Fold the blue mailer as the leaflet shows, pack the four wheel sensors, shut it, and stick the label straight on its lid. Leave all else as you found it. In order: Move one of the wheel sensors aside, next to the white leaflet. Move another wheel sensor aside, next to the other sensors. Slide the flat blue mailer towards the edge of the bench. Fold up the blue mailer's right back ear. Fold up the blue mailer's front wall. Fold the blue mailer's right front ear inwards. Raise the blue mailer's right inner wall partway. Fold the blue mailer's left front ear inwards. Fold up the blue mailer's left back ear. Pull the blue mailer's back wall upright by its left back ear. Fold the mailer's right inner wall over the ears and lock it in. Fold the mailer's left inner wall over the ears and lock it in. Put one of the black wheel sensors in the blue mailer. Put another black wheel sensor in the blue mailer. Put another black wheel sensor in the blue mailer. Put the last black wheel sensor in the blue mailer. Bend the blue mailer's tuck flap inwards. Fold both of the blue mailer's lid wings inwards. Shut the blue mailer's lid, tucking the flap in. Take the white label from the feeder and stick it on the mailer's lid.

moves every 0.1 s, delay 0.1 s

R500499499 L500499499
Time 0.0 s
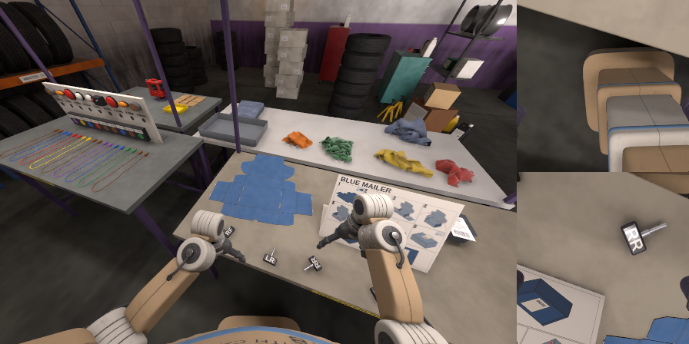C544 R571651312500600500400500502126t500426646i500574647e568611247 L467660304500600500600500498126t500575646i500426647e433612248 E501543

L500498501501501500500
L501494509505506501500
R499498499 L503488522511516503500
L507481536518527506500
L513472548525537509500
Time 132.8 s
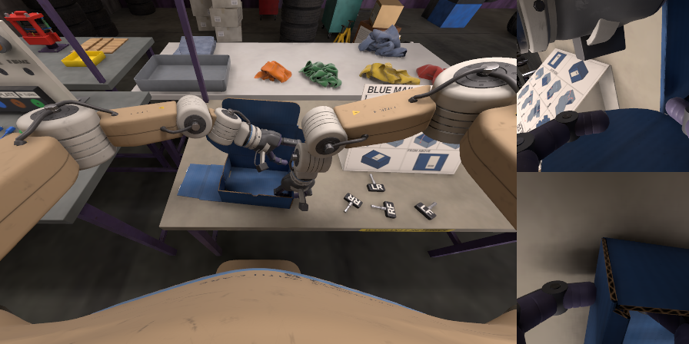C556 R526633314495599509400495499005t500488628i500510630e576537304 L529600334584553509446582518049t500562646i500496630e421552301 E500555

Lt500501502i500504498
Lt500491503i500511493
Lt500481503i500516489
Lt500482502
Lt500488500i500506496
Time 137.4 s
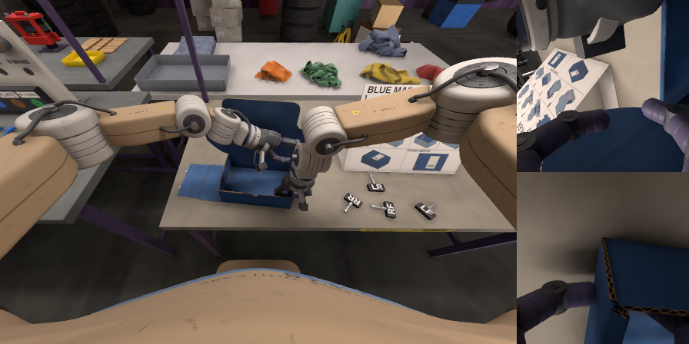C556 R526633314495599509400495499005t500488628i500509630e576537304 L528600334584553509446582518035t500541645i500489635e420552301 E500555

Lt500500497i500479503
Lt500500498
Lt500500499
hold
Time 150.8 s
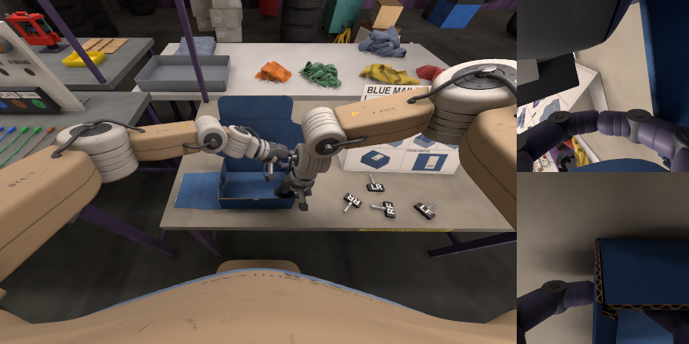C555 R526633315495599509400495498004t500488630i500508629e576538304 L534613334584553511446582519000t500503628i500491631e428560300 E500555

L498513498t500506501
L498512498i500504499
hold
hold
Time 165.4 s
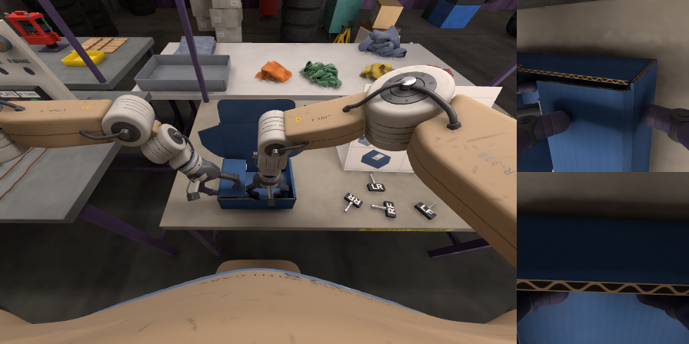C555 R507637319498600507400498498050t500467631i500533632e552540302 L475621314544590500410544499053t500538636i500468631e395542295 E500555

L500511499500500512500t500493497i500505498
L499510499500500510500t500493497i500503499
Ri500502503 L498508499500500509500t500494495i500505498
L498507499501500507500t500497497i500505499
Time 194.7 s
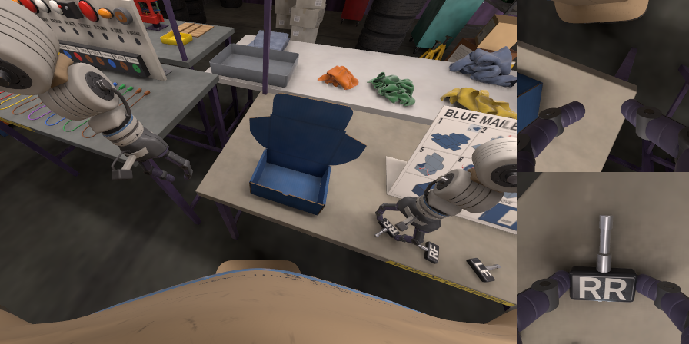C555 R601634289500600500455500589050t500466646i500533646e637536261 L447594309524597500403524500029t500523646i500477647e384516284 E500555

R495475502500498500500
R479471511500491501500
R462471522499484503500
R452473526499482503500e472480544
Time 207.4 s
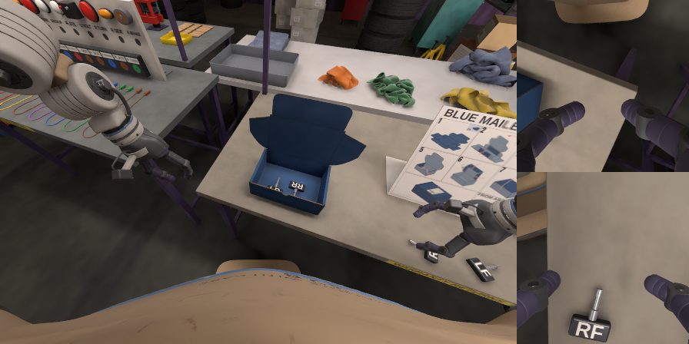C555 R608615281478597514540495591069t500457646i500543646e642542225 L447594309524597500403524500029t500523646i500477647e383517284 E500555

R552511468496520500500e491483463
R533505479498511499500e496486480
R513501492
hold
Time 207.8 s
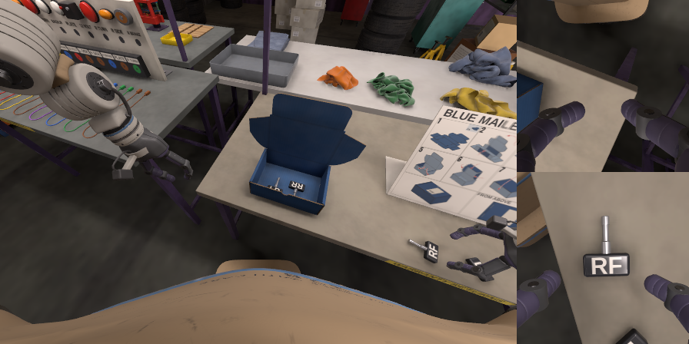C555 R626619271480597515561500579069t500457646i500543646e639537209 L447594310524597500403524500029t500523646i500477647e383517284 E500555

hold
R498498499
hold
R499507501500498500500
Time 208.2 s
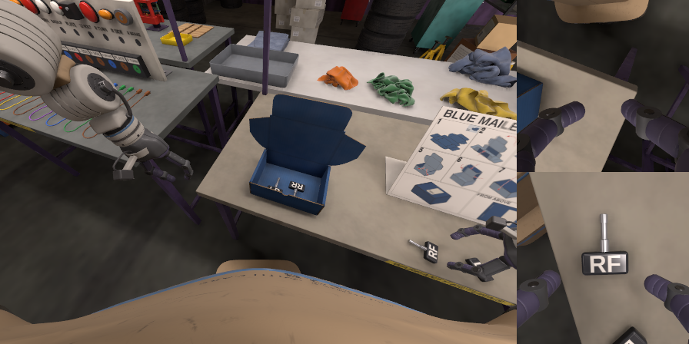C555 R626619271481597514561500580069t500457646i500543646e639537209 L447594310524597500403524500029t500523646i500477647e383517284 E500555

R499523505500494500500
R498529505500494500500
R498522503501497500500
R497515500
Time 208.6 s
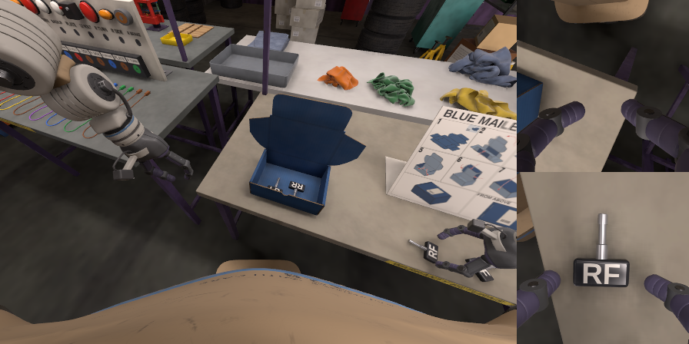C555 R626629272480597513555501583069t500457646i500543646e640538214 L447594310524597500403524500029t500523646i500477647e383517284 E500555

R496513500
R497509500t500512500i500488500
R498504500
Rt500512500i500488500
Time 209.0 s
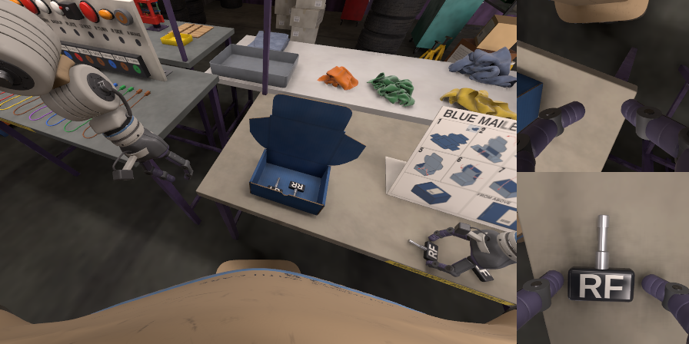C555 R625634273480597513555500583058t500463646i500537647e641538217 L447594310524597500403524500029t500523646i500477647e383517284 E500555

Rt500502500i500497500
Rt500506499i500489498
Rt500511497i500481496
Rt500513497i500480495
Rt500515497i500478495
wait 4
R499487499
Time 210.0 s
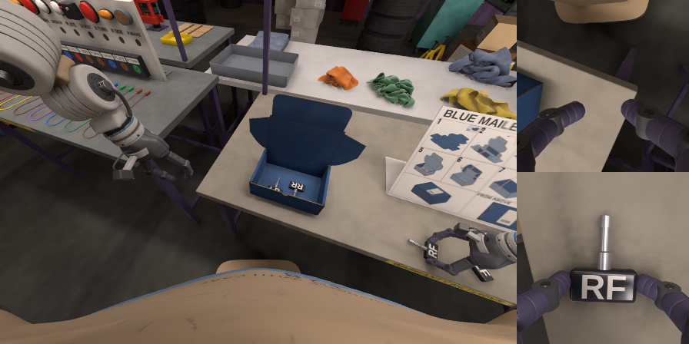C555 R625634273480597514555500583050t500467646i500534647e641538217 L447594310524597500403524500029t500523646i500477647e383517284 E500555

R497477502500499500500
R484482518503494503500
R470491536506489505500
R461495544508487506500
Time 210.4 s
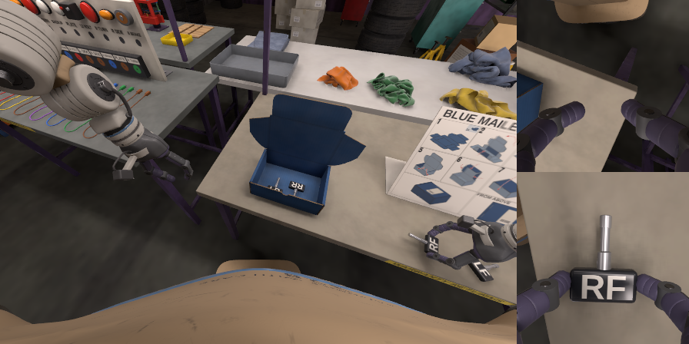C555 R620628278476596515550499586050t500467646i500534647e641538217 L447594310524597500403524500029t500523646i500477647e383517284 E500555

R458493542509485507500
R456490537511484506500
R453486535513483505500
R452483530513482503500
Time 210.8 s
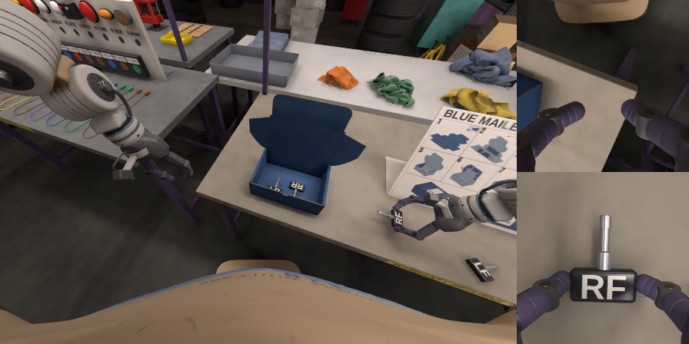C555 R602625296465591521531490595050t500467646i500534647e643539232 L447594309524597500403524500029t500523646i500477647e383517284 E500555

R449479527514480501500
R448477522514479498500
R447476519514478495500
R445475517513476491500e487493551
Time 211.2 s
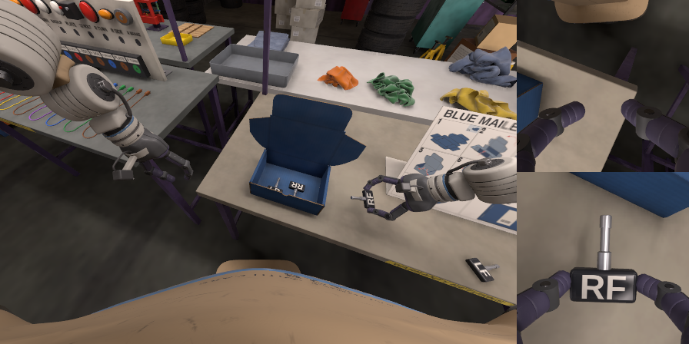C555 R580617307458587527501471596050t500467646i500534647e642539244 L447594309524597500403524500029t500523646i500477647e383517284 E500555

R446477516512476487500e478487562
R445479518511474483500e462480575 Le501500500
R445483520509473480500e444474580
R444488525507471476500
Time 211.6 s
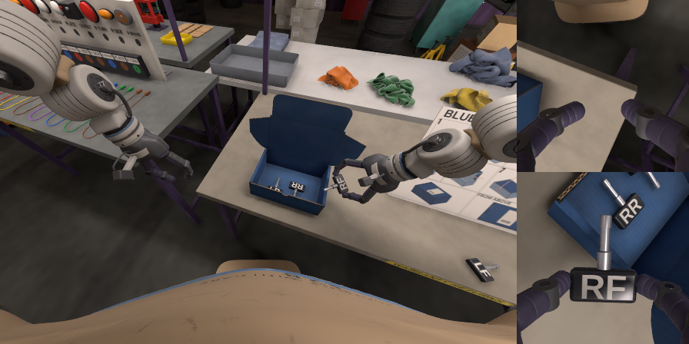C555 R558608315466590527460460583050t500467646i500534647e632534269 L447594309524597500403524500029t500523646i500477647e384516284 E500555

R445494530505471475500
R448501533502473476500
R451505537500474476500
R457510538499476478500e403493521
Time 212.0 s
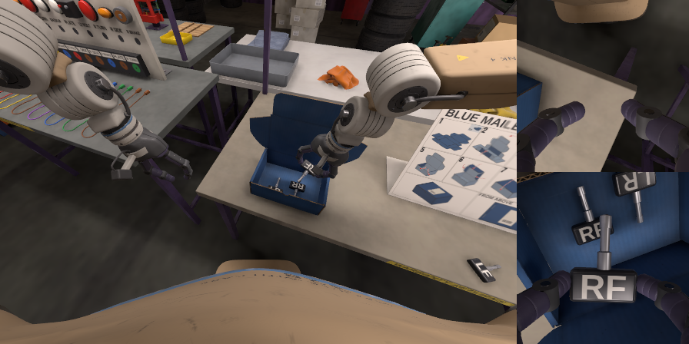C556 R537607328490597522420479555050t500467646i500534647e598523297 L447593309524597500403524500029t500523646i500477647e384516283 E500555

R463515538498479481500e407500508
R476524527499486488500
R492534509
R501541500
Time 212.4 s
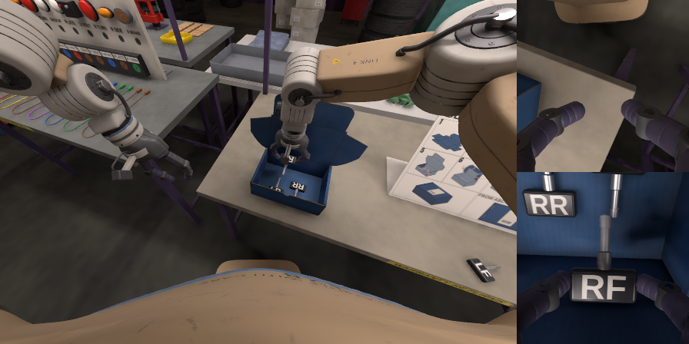C556 R524616341507598519406501534050t500467646i500534647e563523302 L448594309524597500403524500029t500523646i500477647e385516283 E500555

R503541499
R501531499
R500521498t500511497i500483496
R501510498t500504499i500493499
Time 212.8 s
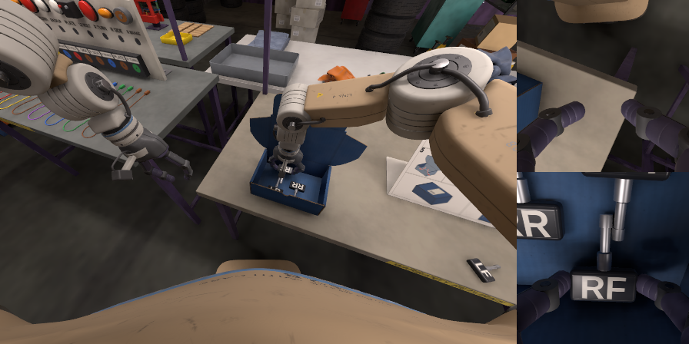C556 R524631341507598519406500534050t500467646i500534646e559535303 L447594309524597500403524500029t500523646i500477647e384516283 E500555

Rt500499500i500501500
R502499499500500500500t500497500i500503500
Rt500496500i500505500
Rt500494500i500506500
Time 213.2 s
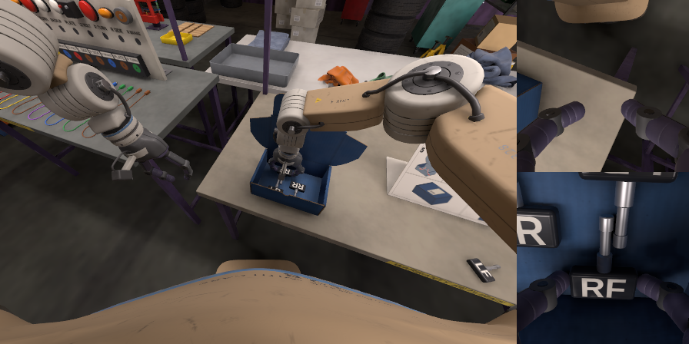C556 R524633341507598520406500534055t500464646i500536647e559537303 L447594309524597500403524500029t500523646i500477647e384516283 E500555

Rt500496500i500504500
Ri500501500
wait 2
R501496498
R501478498
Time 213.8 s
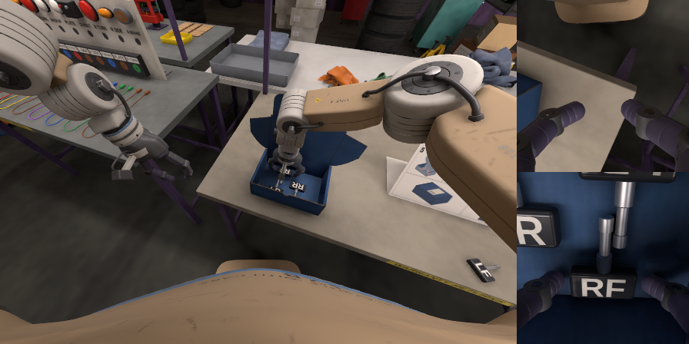C556 R524633341507598520406500534064t500459646i500540647e559537303 L447594309524597500403524500029t500523646i500477647e384516283 E500555

R501457499t500505500i500495500
R503446497500502500500t500501500i500498500e508465498
R506446492501504501500t500506499i500492499e510459495
R519458478503513503500t500505500i500495500e527463494
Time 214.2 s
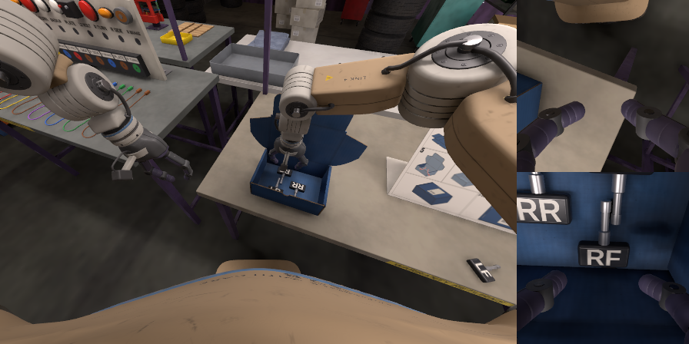C556 R525618341507598520406500534059t500462646i500537647e562527303 L447594309524597500403524500029t500523646i500477647e384516283 E500555

R535469465505523506500i500495500e543467492
R549483462505528508500t500504500i500495500e554477490
R557495466505529508500t500502500e558490488
R561505471505529509500t500508499i500489498
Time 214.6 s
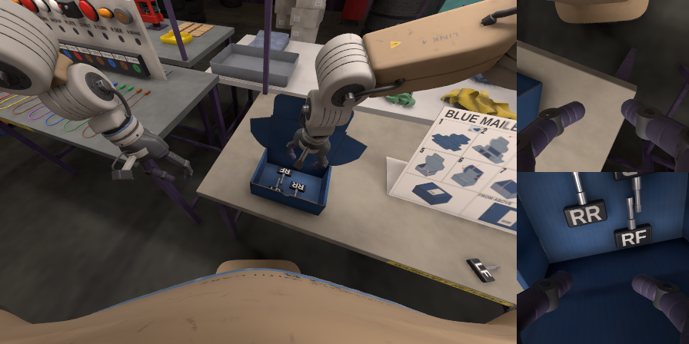C555 R537605330506597525419490558047t500467646i500532646e579513300 L448594309524597500403524500029t500523646i500477647e384516283 E500555

R560510475505528509500t500502500i500498500
R561514476505528510500t500507499i500491498
R561516478505527510500t500498501i500504501
R560517478506526510500
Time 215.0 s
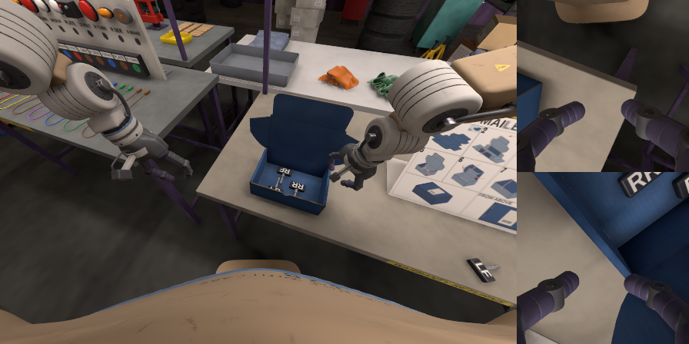C556 R563608319504595531452474584035t500473645i500525646e606516291 L447594309524597500403524500029t500523646i500477647e384516283 E500555

R560518477506527511500
R558517476506527512500
R558517474506527513500
R558516472506527514500
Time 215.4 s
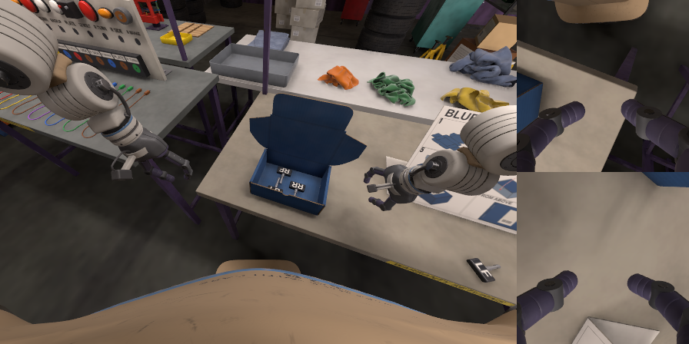C555 R587616310501593538493462592041t500471646i500528646e632529268 L447594309524597500403524500029t500523646i500477647e384516283 E500555

R557514469506528515500
R556513465506528516500
R552510463506527516500e484525404
R550507459506527517500e473521413
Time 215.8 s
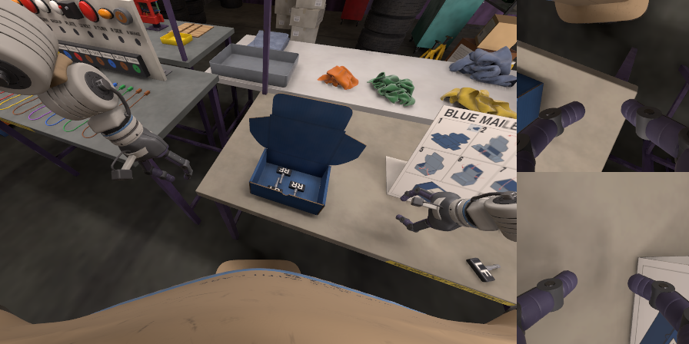C555 R611623299498589546538459583041t500471646i500529646e642542223 L447593309524597500403524500029t500523646i500477647e383516284 E500555

R547505456505527518500e468515429
R546502452505527518500
R542499449505526519500
R538495447505524519500
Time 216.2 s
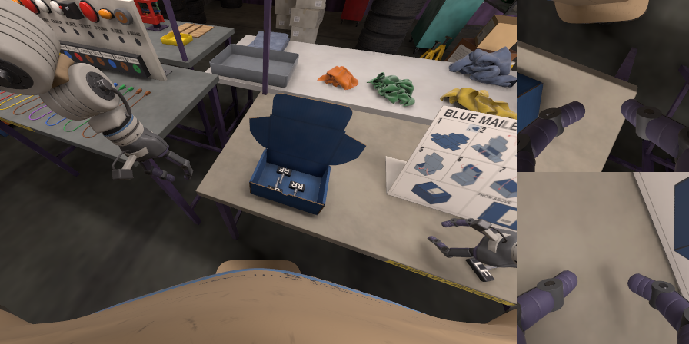C555 R632626281494584554576469557041t500471646i500529646e629549191 L447594310524597500403524500029t500523646i500477647e384516284 E500555

R535492445504523519500e478485472
R532490443503522518500
R527488446503519517500
R517491464502513511500
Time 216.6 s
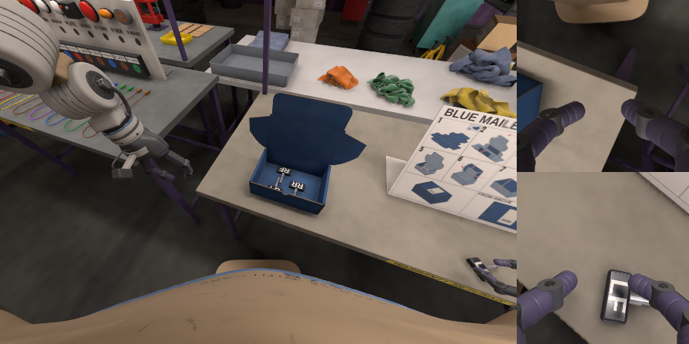C555 R648623258491579561596490526041t500470646i500529646e619544178 L447593310524597500403524500029t500523646i500477647e384516284 E500555

R506496486501505504500
hold
R498499500
R498499500
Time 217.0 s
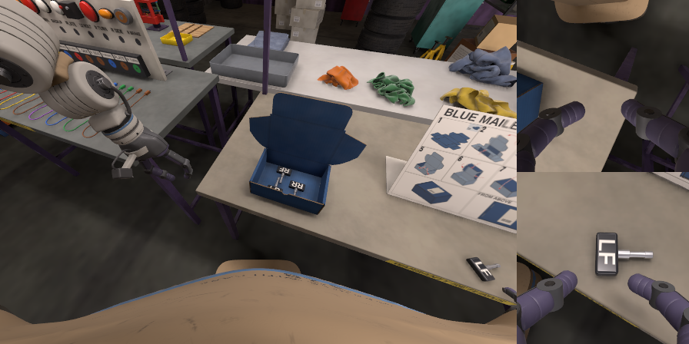C555 R652621249491577564599500515041t500470646i500529646e616542176 L447593310524597500403524500029t500523646i500477647e384516284 E500555

R500505503500499500500
R501513507500498500500
R502517509500497500500
R501516509
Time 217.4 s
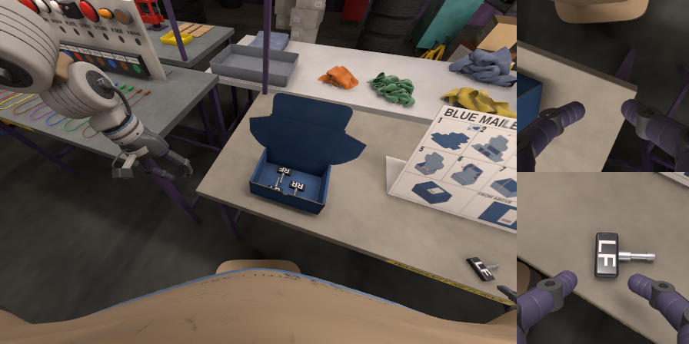C555 R653624251490577564599500516041t500470646i500529646e618544178 L447593310524597500403524500029t500523646i500477647e384516284 E500555

R500514509500499500500
R498512508
R498510507
R498509506t500505500i500496500
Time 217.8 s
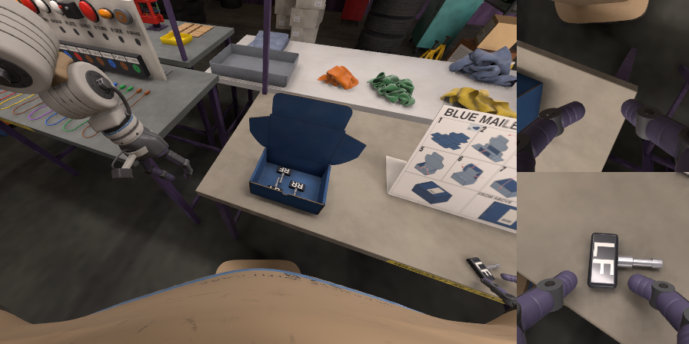C555 R653631255488577563598500518041t500470646i500529646e621548182 L447593310524597500403524500029t500523646i500477647e384516284 E500555

R498506504t500513500i500488500
Rt500513499
Rt500506499i500489500
Ri500497499
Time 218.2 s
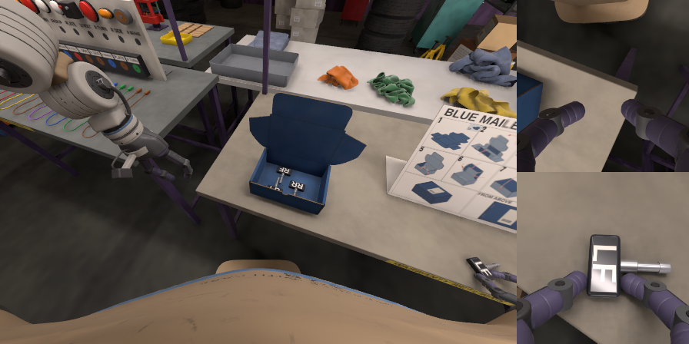C555 R652634257488577563598500518025t500480647i500522647e622551183 L447593310524597500403524500029t500523646i500477647e384516284 E500555

Rt500507497i500489496
Rt500513495i500483493
Rt500515495i500481492
Ri500481492
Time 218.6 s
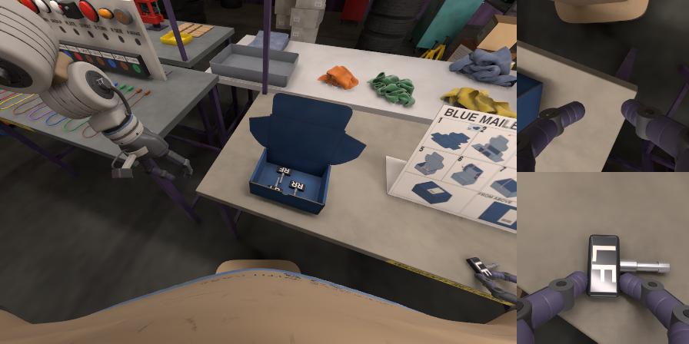C555 R652634257488577563598500518023t500480646i500520647e622550183 L447593310524597500403524500029t500523646i500477647e384516284 E500555

hold
hold
hold
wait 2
R499487500500499499500
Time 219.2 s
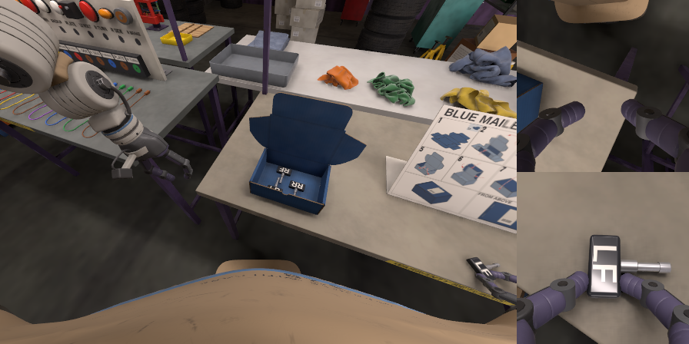C555 R652634257488577563598500518022t500481646i500520646e622550183 L447593310524597500403524500029t500523646i500477647e384516284 E500555

R497477503500495497500
R489482514501482489500
R482491527502469481500
R478496533502462477500
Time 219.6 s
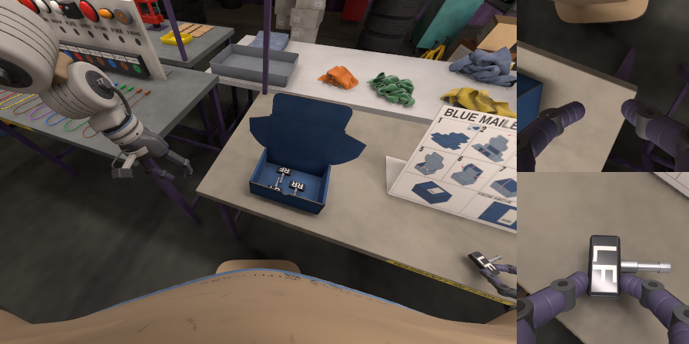C555 R650628261486578561593489535022t500481646i500520646e623546183 L447593310524597500403524500029t500523646i500477647e384516284 E500555

R477496532503460477500
R476495530504459478500
R475494528505459478500
R475493526507460479500
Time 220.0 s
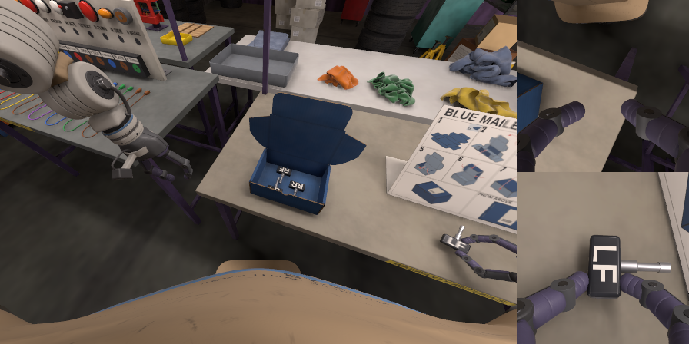C555 R640627274478581554550462578022t500481646i500520646e631541192 L447593310524597500403524500029t500523646i500477647e384516284 E500555

R473491525508458480500e513493525
R473490524508458481500e512495526
R472490523509458481500e511495526
R472490522510459482500e510497525
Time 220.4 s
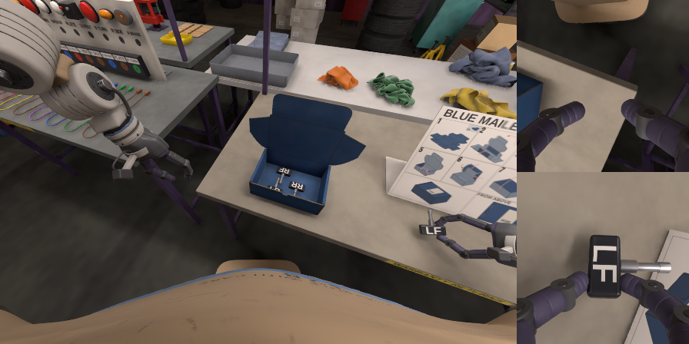C555 R629624285471583548485447583022t500481646i500520646e637538203 L447594310524597500403524500029t500523646i500477647e383516284 E500555

R471489520510459483500
R470487519512458483500
R470487517512459483500
R469487517513459483500
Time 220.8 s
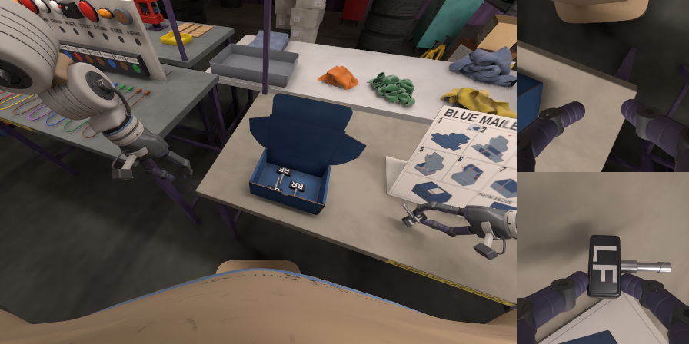C555 R616620294465584541429447547022t500481646i500520646e640537213 L447594310524597500403524500029t500523646i500477647e383516284 E500555

R468487516513459484500
R467486515514460484500
R466486515514460484500
R466486514514460484500
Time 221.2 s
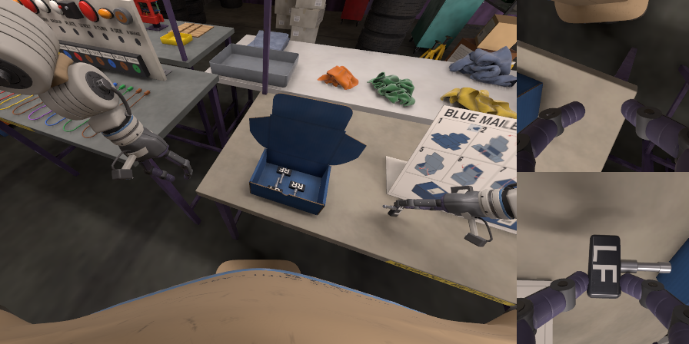C555 R602615301462585536407465486022t500481646i500520646e642536224 L447594309524597500403524500029t500523646i500477647e384516284 E500555

R465486514515460484500
R464486513515460484500
R462486513515459482500
R461487512514460481500e493498549
